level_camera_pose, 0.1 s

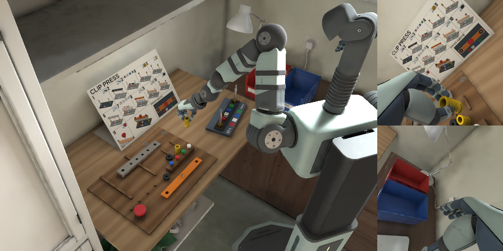R 672 774 1261, 0 100 0, -30 0 95, 81, tips 13 -10 103, 18 89 104, 3 90 105, -11 90 102. L -10 912 1011, -1 100 1, 89 1 -45, 13, tips 12 -25 104, 20 -50 105, 5 -53 105, -9 -37 46. Base. Camera 1091, 0 69 73, 100 0 0
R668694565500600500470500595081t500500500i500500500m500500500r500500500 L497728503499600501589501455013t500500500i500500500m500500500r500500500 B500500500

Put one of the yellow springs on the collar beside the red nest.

R668693565 L509726511500600501590500456000t502477491i498510496m499513495
